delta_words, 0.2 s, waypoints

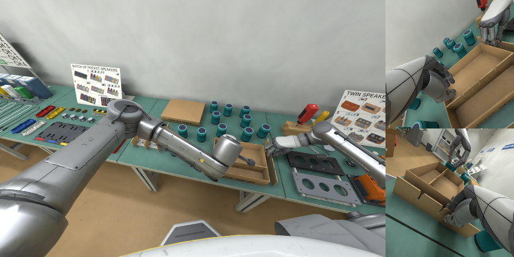R 420 613 364, -18 98 4, -96 -18 20, 1, tips 17 42 135, 26 60 135, 6 60 136, -11 43 71. L 166 541 330, 3 100 6, -35 7 -94, 14, tips 16 -37 134, 25 -67 135, 7 -67 135, -11 -44 71. Base. Camera 657, 0 74 67, 100 0 0

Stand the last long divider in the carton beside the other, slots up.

R up 1 tipaway 0 close 1t500500500i500496500m501499499r501500500 L left 47 up 8 away 21 cw 9 open 3t499503501i500500500m500500500r500500500 B500499500
